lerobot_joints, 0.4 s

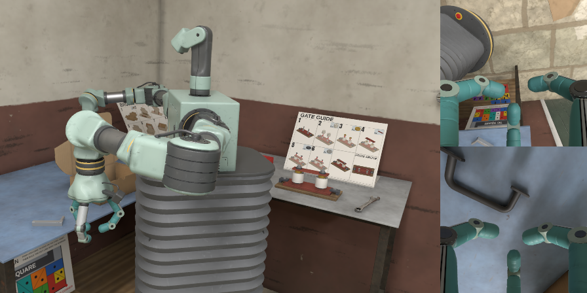R joints 92 85 -98 85 -121 101 16, 379 -612 72, -1 0 -100, -67 75 0, 31, tips 0 -29 136, 18 10 129, -18 10 129. L joints 113 77 -106 133 -118 111 90, 328 351 150, -1 0 -100, 33 94 0, 31, tips 0 29 136, 18 -11 129, -17 -10 130. Torso joints 337. Base. Camera 278 1229 590, -25 -93 -25, -97 24 6
{"right_j1.pos": 91.6, "right_j2.pos": 85.1, "right_j3.pos": -97.8, "right_j4.pos": 84.7, "right_j5.pos": -120.8, "right_j6.pos": 101.1, "right_j7.pos": 16.4, "right_grip.pos": 22, "right_thumb_x.pos": 0.0, "right_thumb_y.pos": -29.0, "right_thumb_z.pos": 135.5, "right_index_x.pos": 17.7, "right_index_y.pos": 10.4, "right_index_z.pos": 129.3, "right_middle_x.pos": -17.6, "right_middle_y.pos": 10.5, "right_middle_z.pos": 129.4, "left_j1.pos": 112.7, "left_j2.pos": 76.7, "left_j3.pos": -105.8, "left_j4.pos": 133.4, "left_j5.pos": -117.8, "left_j6.pos": 111.2, "left_j7.pos": 90.4, "left_grip.pos": 21, "left_thumb_x.pos": 0.0, "left_thumb_y.pos": 28.8, "left_thumb_z.pos": 135.9, "left_index_x.pos": 17.9, "left_index_y.pos": -10.5, "left_index_z.pos": 129.4, "left_middle_x.pos": -17.5, "left_middle_y.pos": -10.2, "left_middle_z.pos": 129.7, "t1.pos": 337.5, "forward.pos": 0.0, "left.pos": 0.0, "turn_left.pos": 0.0}

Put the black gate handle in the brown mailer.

{"right_j1.pos": 90.7, "right_j2.pos": 83.2, "right_j3.pos": -98.1, "right_j4.pos": 79.0, "right_j5.pos": -119.3, "right_j6.pos": 99.7, "right_j7.pos": -10.9, "right_grip.pos": 27, "right_thumb_x.pos": 0.0, "right_thumb_y.pos": -27.0, "right_thumb_z.pos": 132.5, "right_index_x.pos": 23.0, "right_index_y.pos": 13.7, "right_index_z.pos": 133.2, "right_middle_x.pos": -23.8, "right_middle_y.pos": 13.8, "right_middle_z.pos": 133.2, "left_j1.pos": 112.7, "left_j2.pos": 76.7, "left_j3.pos": -105.8, "left_j4.pos": 133.4, "left_j5.pos": -117.8, "left_j6.pos": 111.2, "left_j7.pos": 90.4, "left_grip.pos": 27, "left_thumb_x.pos": 0.0, "left_thumb_y.pos": 25.8, "left_thumb_z.pos": 132.9, "left_index_x.pos": 23.7, "left_index_y.pos": -13.2, "left_index_z.pos": 133.1, "left_middle_x.pos": -23.2, "left_middle_y.pos": -13.5, "left_middle_z.pos": 133.2, "t1.pos": 337.5, "forward.pos": 0.0, "left.pos": 0.0, "turn_left.pos": 0.0}
